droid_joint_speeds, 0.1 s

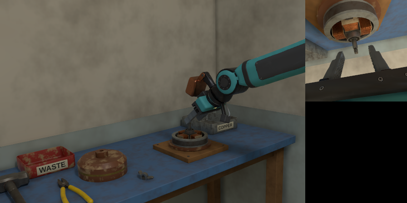R joints -34 -9 118 1 22 -1, 599 372 123, 61 43 -66, -57 82 1, 54. Base. Camera -499 626 405, 98 -10 -19, -11 -99 -4

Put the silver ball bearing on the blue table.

[0.01, 0.12, 0.03, 0.02, -0.15, -0.03, 0.51, 0.000, 0.000, 0.00]
